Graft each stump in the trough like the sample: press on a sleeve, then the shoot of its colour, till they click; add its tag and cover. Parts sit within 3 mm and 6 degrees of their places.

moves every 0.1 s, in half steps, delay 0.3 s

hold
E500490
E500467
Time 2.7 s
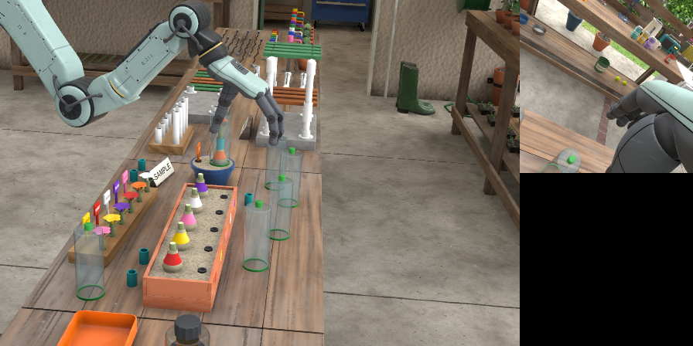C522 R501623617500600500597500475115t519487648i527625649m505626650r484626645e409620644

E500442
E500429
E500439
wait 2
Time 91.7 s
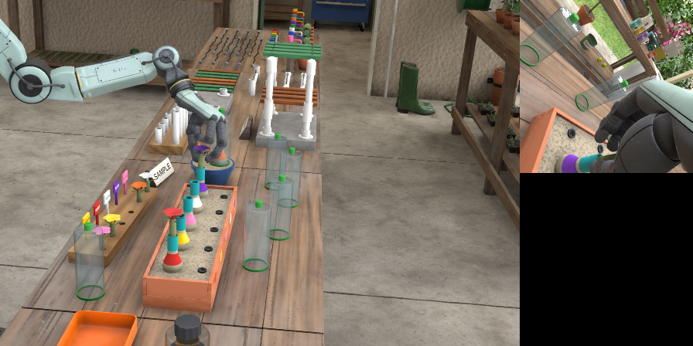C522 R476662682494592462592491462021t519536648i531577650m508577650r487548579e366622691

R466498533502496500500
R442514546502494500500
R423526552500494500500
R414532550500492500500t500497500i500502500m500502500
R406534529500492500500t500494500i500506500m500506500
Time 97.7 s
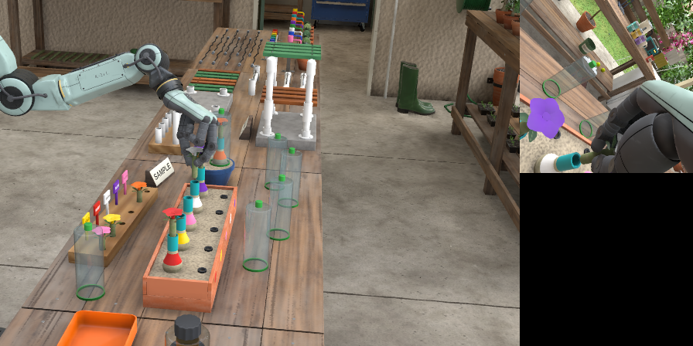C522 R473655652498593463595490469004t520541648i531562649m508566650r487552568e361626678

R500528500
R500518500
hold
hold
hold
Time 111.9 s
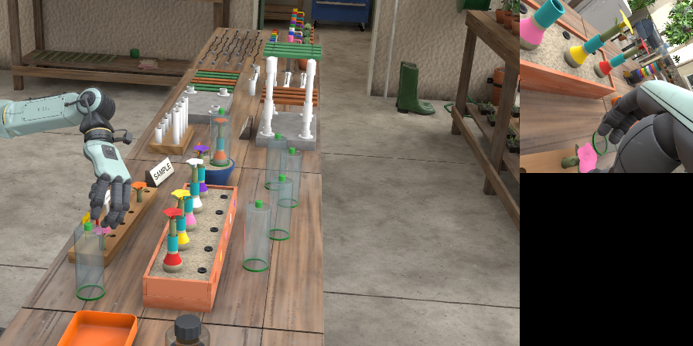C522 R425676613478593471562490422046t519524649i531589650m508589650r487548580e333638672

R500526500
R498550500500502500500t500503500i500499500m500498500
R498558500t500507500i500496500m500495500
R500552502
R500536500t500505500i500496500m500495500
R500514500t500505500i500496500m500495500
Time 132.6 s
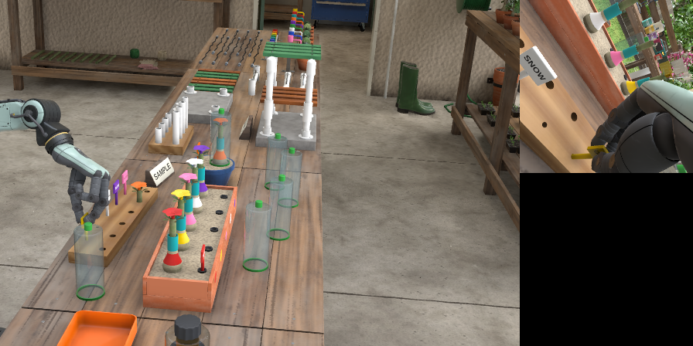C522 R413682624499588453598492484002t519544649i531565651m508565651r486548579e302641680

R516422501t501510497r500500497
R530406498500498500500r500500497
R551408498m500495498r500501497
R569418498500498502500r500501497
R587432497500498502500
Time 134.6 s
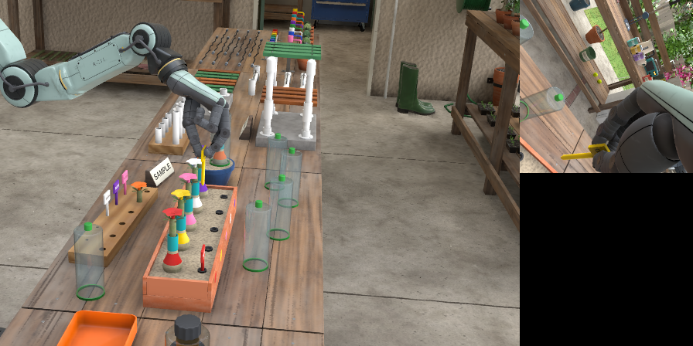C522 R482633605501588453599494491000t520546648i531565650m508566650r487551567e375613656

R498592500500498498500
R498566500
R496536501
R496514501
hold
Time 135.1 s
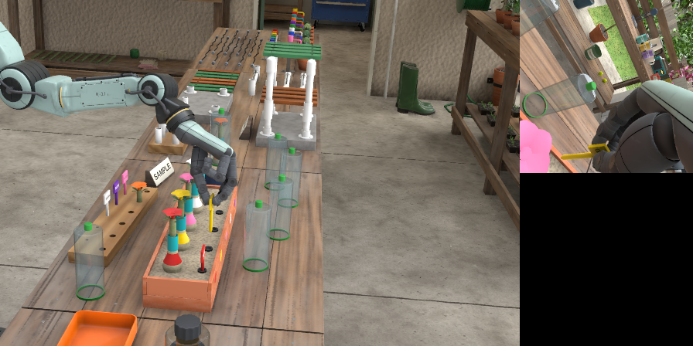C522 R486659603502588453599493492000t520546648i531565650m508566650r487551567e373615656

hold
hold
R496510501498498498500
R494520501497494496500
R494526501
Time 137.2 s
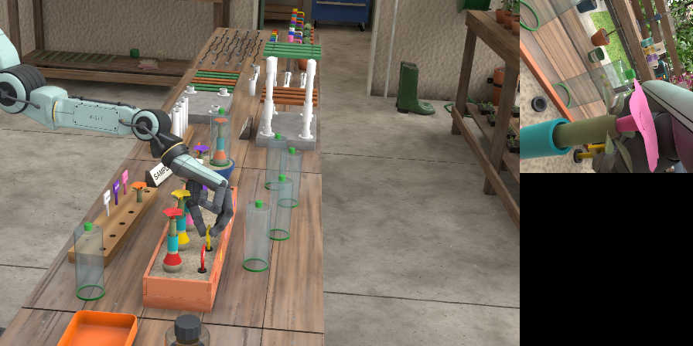C522 R484676603506587451599491496004t519544648i531567650m508567650r487551567e369618657

Ri500503500m500503500r500498506
Rr500499506
R502490502r500499507
R503472505r500499506
R508456511r500499505
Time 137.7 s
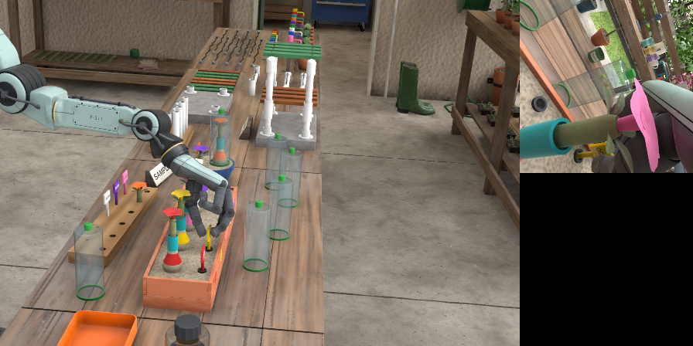C522 R484676603506587451599491496010t519541648i531571650m508571650r487550571e369618657

R517448513r500499503
R517440513
R506432511r500500501
R493424516
R479420529
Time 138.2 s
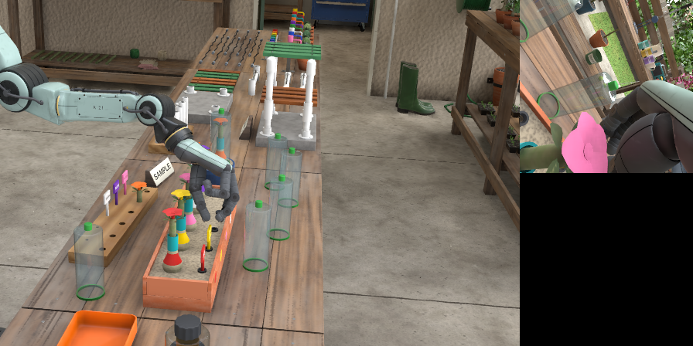C522 R487666606506587451599491496011t519541648i531571650m508571650r487548579e370617657

R464430546502502502500
R452450565500504502500
R444472579500504502500t500497500i500502500m500502500
R439494584500504502500
R437508584500504502500
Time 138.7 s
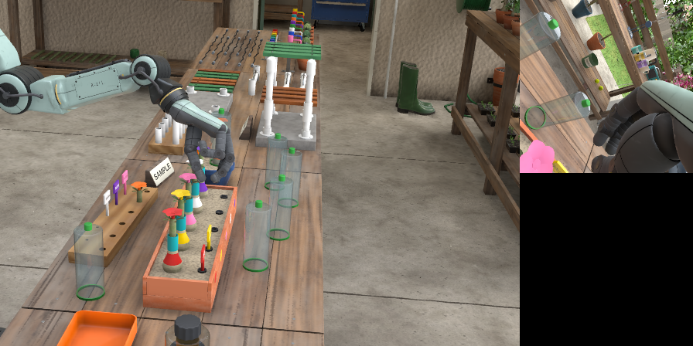C522 R481646614506587452599490495011t519541648i531571650m508571650r487549580e369620660

R436516586500504502500
R436520586500504502500
R436520586501504504500
R438520586503504504500
R438520586502504502500
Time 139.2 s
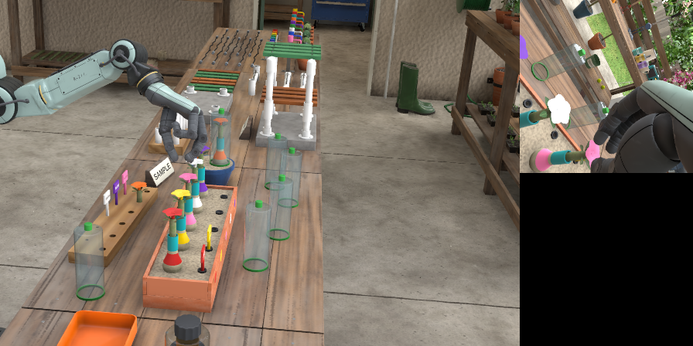C522 R466645635505587451599490493016t519538648i531573650m508573650r487549580e355630672

R436522586500504502500
R435522584500504502500
R437522584500504502500
R438524586500504502500
R439530584502504502500
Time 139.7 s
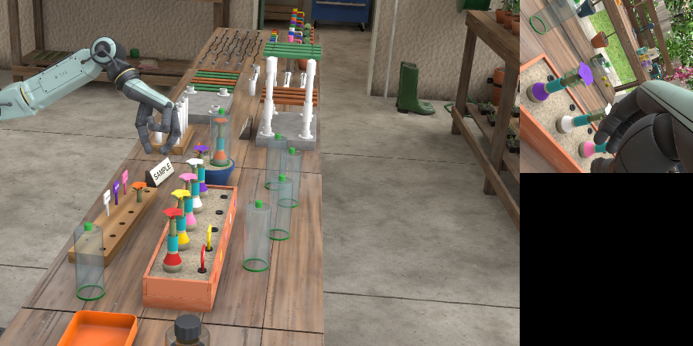C522 R447651660502588452599491489016t519538648i531573650m508573650r487549580e338637680

R441538581
R446552574500502502500
R453568562500504502500
R468570543
R484562524
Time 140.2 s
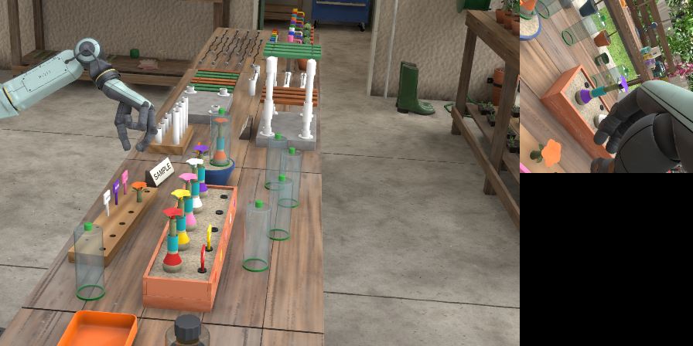C522 R430659683501588452599491486016t519538648i531573650m508573650r487549580e324640683

R494542509
R498518502
hold
R498500498
hold
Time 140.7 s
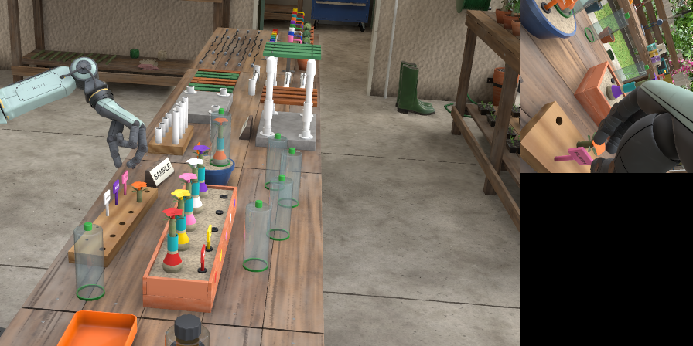C522 R424674691500588452598492484016t519538648i531573650m508573650r487549580e317641683

R500508500
R500522500
R498530498
R500532500
R500528500t500503500i500497500m500496500
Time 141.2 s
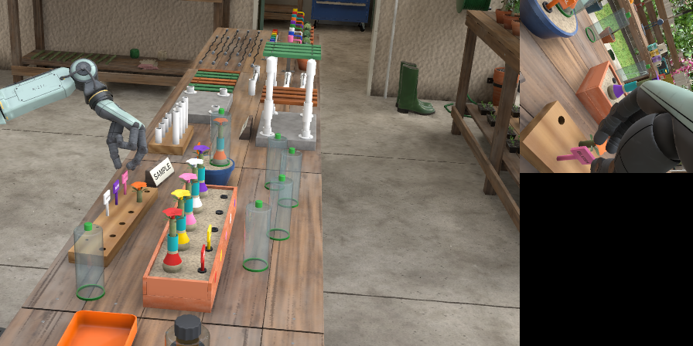C522 R423675691500588453598492484016t519538648i531573650m508573650r487549580e317641682

R500516500t500504500i500495500m500495500
R500506500t500504500i500495500m500494500
Rt500504501i500495500m500494500
Ri500495500m500494500
Rt500504500i500495500m500495500
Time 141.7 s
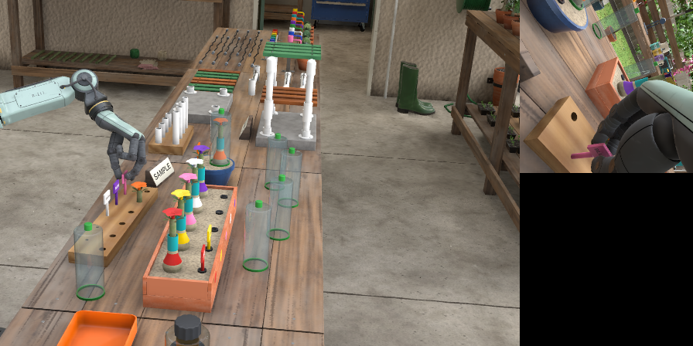C522 R423682691499588453598492484009t519541648i531570650m508569650r487549580e316641682

Rt500503499i499499500m500499499
R500492500t501508497i499498499m499498498r500500498
R500478500t501512496i498496498m499496497r500500496
R500464498t501512496i499495498m499494497
R500454498i499494497r500500496
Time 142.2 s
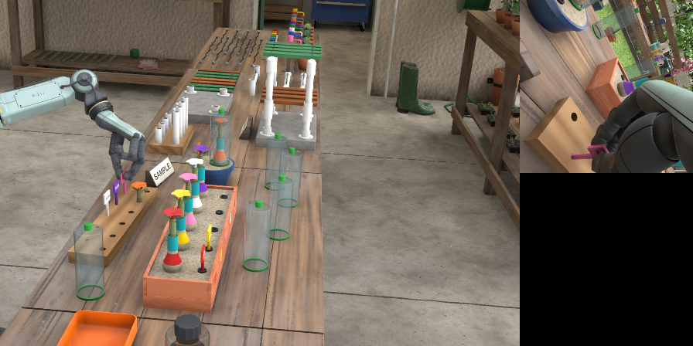C522 R423682691499588453598492484002t519543649i531565651m509564650r487549580e316641682

R507440486500500502500i499494498r500500497
R522426467m500494497r500500497
R534422448500498500500i499495498r500501497
R542430434
R546440425498498500500r500501497
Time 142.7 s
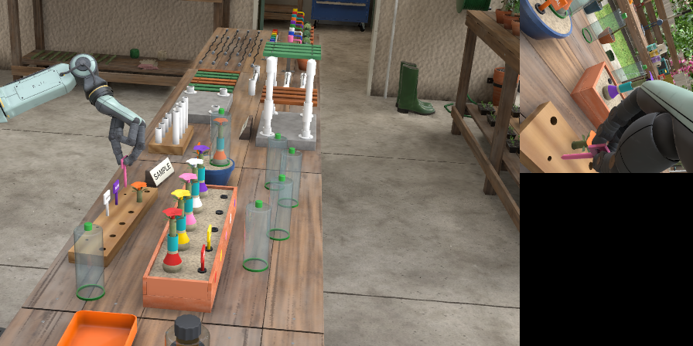C522 R424671690499588453599492485000t519545648i531565650m508564650r487549574e318641683

R549448419498498500500
R553452418500498500500r500501497
R558454421500498498500
R560454425500496498500
R563454426
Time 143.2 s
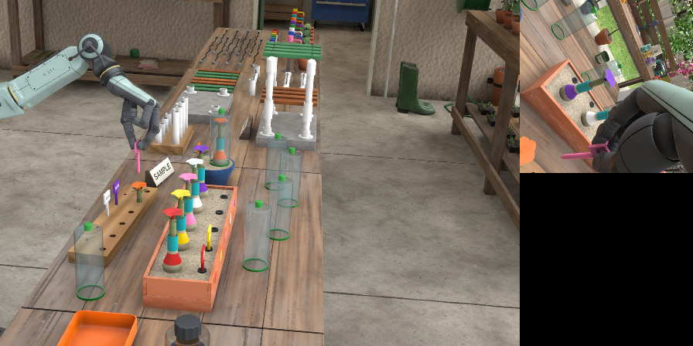C522 R436653672500588453599493486000t519545648i531565650m509564650r487550570e329639683

R567454429498498498500
R572456434498498498500
R575454438500498500500
R578454441500496500500
R579462445500496498500
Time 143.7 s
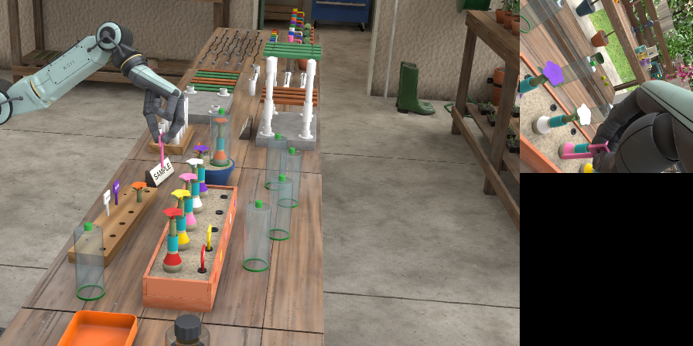C522 R455639649501588453599493489000t519545648i531565650m509564650r487551568e348633678

R581476447
R574498454500498498500
R564528463500496498500
R547560472
R531586482
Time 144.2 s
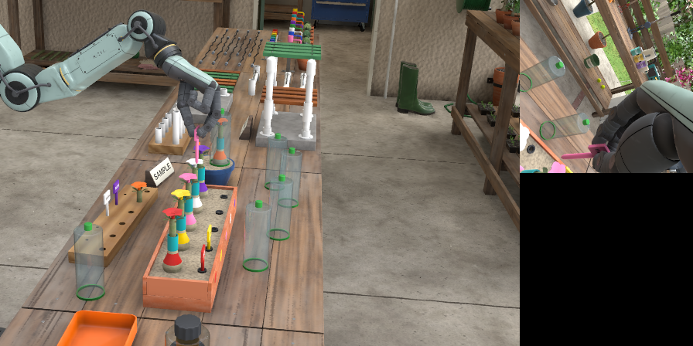C522 R477630633501588453599494491000t519545648i531565650m509564650r487551568e369621670

R518602490
R508610498
R500598502
R497576505
R497548505
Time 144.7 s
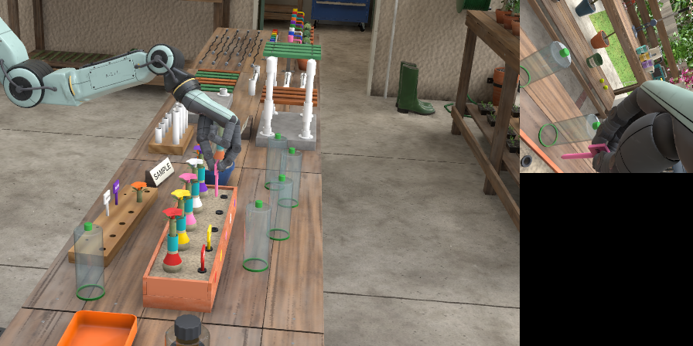C522 R487647627502588453600494492000t519545648i531565650m509564650r487551568e373617666

R499522504
hold
hold
hold
R498508500498496500500
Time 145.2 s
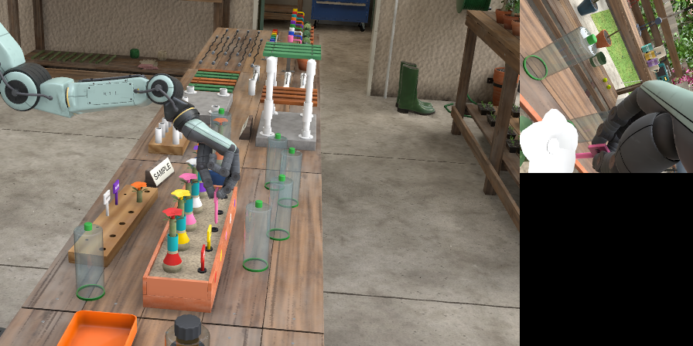C522 R487664627503588453599493493000t519545648i531565650m509564650r487551568e370619667

R496518501498492502500
R494526501
R496528501
R498530502500498500500
R500530502
R500530500
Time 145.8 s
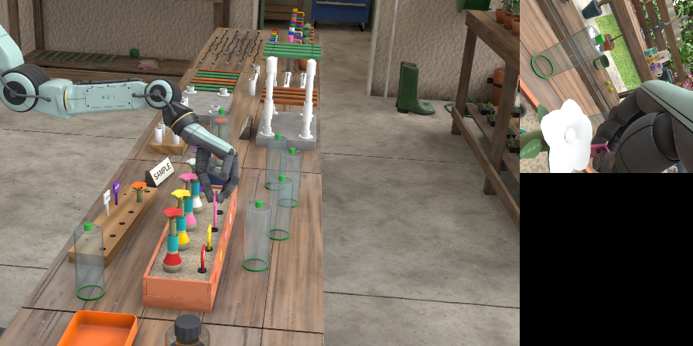C522 R486666627504588452600494496000t519545648i531565650m509564650r487551568e369620667

R500526500
R500516500
hold
hold
hold
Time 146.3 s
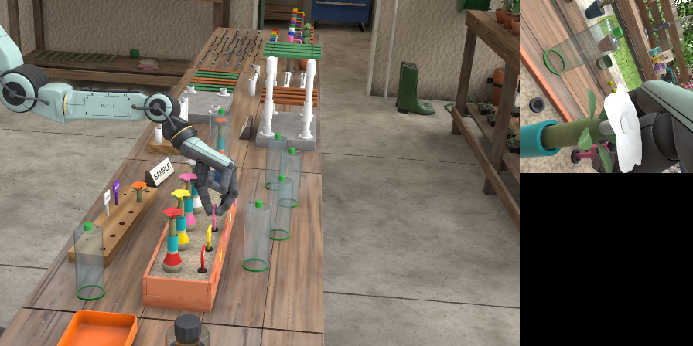C522 R486675627504588452600494497000t519545648i531565650m509564650r487551568e369620667

Rt500506499i499497500m499497499
Rt500501500i500499500m500499500
Rt500499500i500500499m500501500
Ri500501499
Rt500500499i500502500m500501500
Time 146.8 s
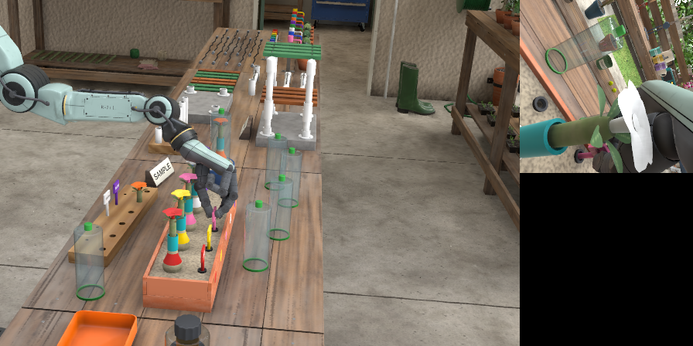C522 R486676627504588452600494497001t519545649i531565650m508564650r487551568e369621667

Rt500499499i500502500m500501499
Rt500496499i500504500m500504499
Rt500496500
Rt500498500i500503500m500505500r500499504
Rt500501501m500503501r500499506
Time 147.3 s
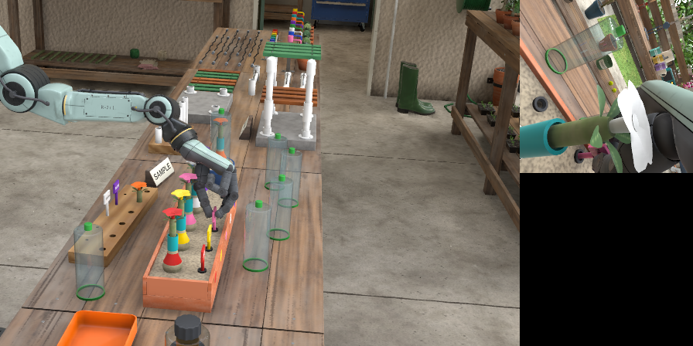C522 R486676627504588453600494497004t519543648i531567650m508566650r487551568e369621667

R501490504r500499506
R502474512r500499507
R506460519r500499506
R513454524
R516450521
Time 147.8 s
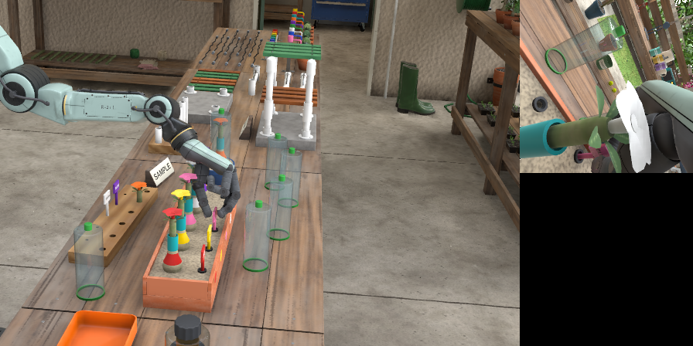C522 R486675628504588453600494497012t519541649i531571649m508572650r487550573e369621667

R511450514
R498442511
R482424510500502500500
R460424514
R441440520500504500500
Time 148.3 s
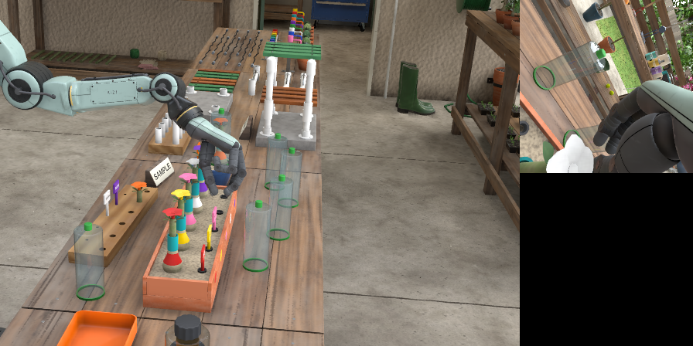C522 R489663633504588452600494497011t519541649i531571649m508572650r487549579e371619669

R424464528t500497500i500503501m500502500
R411486532500506502500
R402504532500506502500i500502500
R400516532500506502500
R401524534500506502500
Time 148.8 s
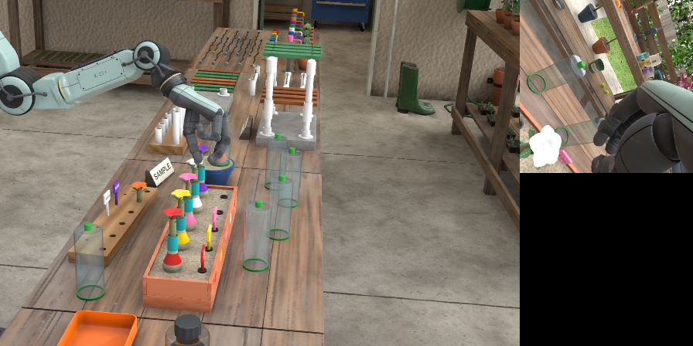C522 R477646638505588452600492496012t519541649i531572650m508572650r487549579e363625672

R403526534500506502500
R405528533500506502500
R404532531500506502500
R407538533500506500500
R408546531500506500500
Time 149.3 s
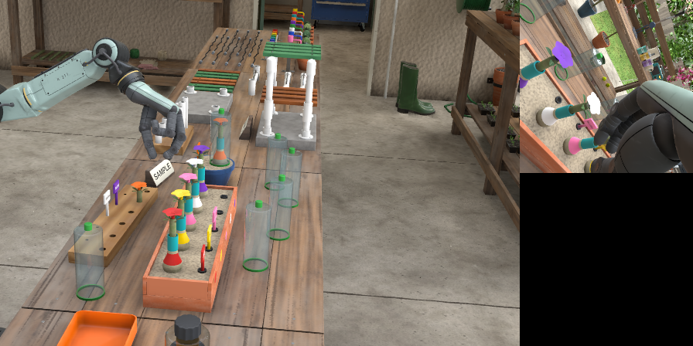C522 R450649647503588453599492491016t519538649i531574650m508574650r487549579e340636676

R418558527
R431572524500504502500
R452572516
R475562509
R493540504
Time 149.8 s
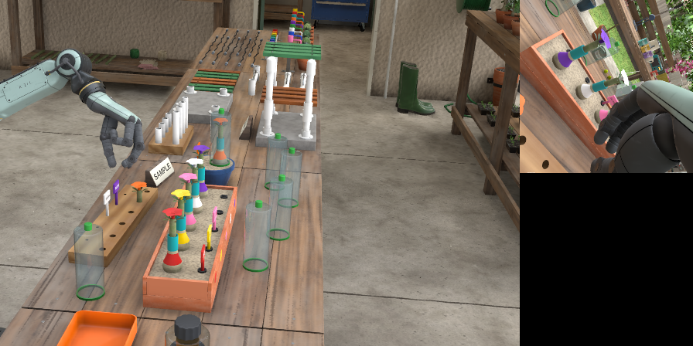C522 R425661655501588453599491486016t519538649i531574650m508574650r487549579e314641678

R498518500
R500504500
hold
hold
R500514500
